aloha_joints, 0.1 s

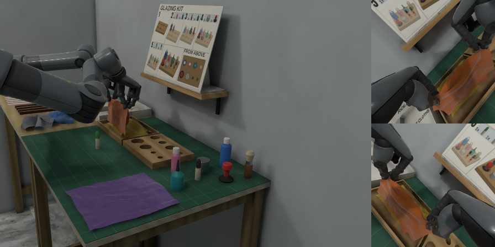R joints 62 12 -57 80 27 -79 59, 633 119 152, 0 0 -100, 98 21 0, 0, tips 17 33 123, 24 48 124, 6 44 123, -14 43 56. L joints 30 60 -29 104 52 -64 25, 638 294 138, 0 1 -100, -98 22 0, 0, tips 16 -35 125, 24 -51 125, 6 -52 126, -14 -43 56. Torso joints 650. Base. Camera 49 -1109 531, 55 77 -32, 82 -57 5
[0.526, 1.050, -0.501, 1.807, 0.910, -1.121, 0.432, 0.00, 0.016, -0.035, 0.125, 0.024, -0.051, 0.125, 0.006, -0.052, 0.126, -0.014, -0.043, 0.056, 1.079, 0.208, -0.993, 1.402, 0.480, -1.387, 1.023, 0.00, 0.017, 0.033, 0.123, 0.024, 0.048, 0.124, 0.006, 0.044, 0.123, -0.014, 0.043, 0.056, 0.650, 0.000, 0.000, 0.000]

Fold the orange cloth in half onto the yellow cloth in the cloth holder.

[0.519, 1.076, -0.477, 1.848, 0.933, -1.149, 0.443, 0.00, 0.023, -0.080, 0.101, 0.022, -0.029, 0.114, 0.006, -0.030, 0.112, -0.013, -0.043, 0.056, 1.084, 0.215, -0.976, 1.443, 0.488, -1.431, 1.025, 0.00, 0.022, 0.072, 0.103, 0.022, 0.027, 0.113, 0.006, 0.029, 0.112, -0.013, 0.043, 0.056, 0.650, 0.000, 0.000, 0.000]
